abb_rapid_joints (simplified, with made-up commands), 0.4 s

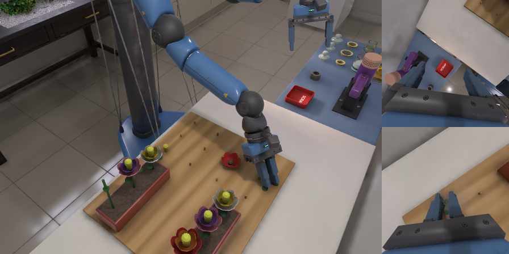R joints 7 30 47 -18 -42 -151, 718 -335 30, 56 -27 -79, -44 -90 -1, 19. L joints -17 33 91 0 -106 131, 632 42 253, 29 -10 -95, -89 -40 -23, 94. Torso joints 742. Base. Camera 807 -846 711, -41 58 -71, 81 58 0
T_ROB_R: MoveAbsJ [6.6,30.3,47.2,-17.7,-42.3,-150.8], v10, fine, tool0;
T_ROB_R: g_MoveTo 19.2;
T_ROB_L: MoveAbsJ [-17.3,32.6,91.4,0.5,-106.3,130.5], v10, fine, tool0;
T_ROB_L: g_MoveTo 94.0;
Set_torso [741.5];
Set_base [0.0,0.0,0.0];

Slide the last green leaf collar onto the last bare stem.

T_ROB_R: MoveAbsJ [6.6,29.4,50.2,-17.0,-44.3,-151.7], v30, fine, tool0;
T_ROB_R: g_MoveTo 10.0;
T_ROB_L: MoveAbsJ [-17.3,32.5,91.5,0.5,-106.4,130.5], v10, fine, tool0;
Set_base [-0.1,-0.2,0.0];
